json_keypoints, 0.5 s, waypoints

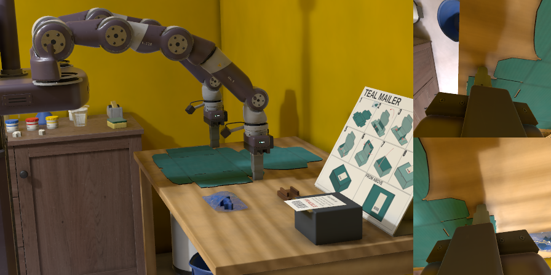R 597 -228 792, 0 -1 -100, 0 -100 1, 0. L 590 217 792, 1 0 -100, 1 -100 0, 0. Base. Camera 6 -2042 1322, 23 95 -21, 97 -25 -4
{"right": {"points": [596.7, -227.6, 912.1, 597.2, -218.3, 792.0, 597.2, -238.3, 792.1]}, "left": {"points": [588.8, 216.8, 912.1, 589.7, 207.0, 792.1, 589.5, 227.0, 792.1]}, "base": [0.0, 0.0, 0.000]}

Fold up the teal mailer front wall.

{"right": {"points": [569.2, -226.8, 911.3, 569.8, -217.2, 791.3, 569.8, -237.7, 791.4]}, "left": {"points": [561.5, 216.3, 911.0, 562.3, 206.7, 791.0, 562.1, 226.7, 791.1]}}
